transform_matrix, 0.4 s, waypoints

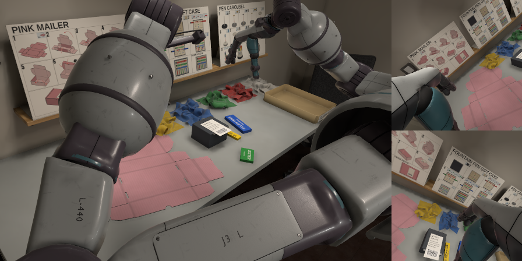R 692 -54 387, 1 0 -100, 100 0 1, 119, tips 21 -14 152, 30 130 154, 6 130 155. L 529 416 411, 0 0 -100, -100 0 0, 119, tips 21 14 152, 30 -130 154, 6 -130 154. Base. Camera -97 690 763, 69 -50 -52, -53 -84 10
right matrix: -0.002 1.000 0.005 0.692 1.000 0.002 0.003 -0.054 0.003 0.005 -1.000 0.387; gripper: 0.119; thumb: 0.021 -0.014 0.152; index: 0.030 0.130 0.154; middle: 0.006 0.130 0.155
left matrix: 0.000 -1.000 0.001 0.529 -1.000 0.000 -0.001 0.416 0.001 -0.001 -1.000 0.411; gripper: 0.119; thumb: 0.021 0.014 0.152; index: 0.030 -0.130 0.154; middle: 0.006 -0.130 0.154
base: 0.000 0.000 0.000

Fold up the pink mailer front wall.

right matrix: -0.002 1.000 0.006 0.691 1.000 0.002 0.002 -0.054 0.002 0.006 -1.000 0.387
left matrix: 0.000 -1.000 0.002 0.528 -1.000 0.000 -0.002 0.416 0.002 -0.002 -1.000 0.411
base: -0.016 0.065 -0.015
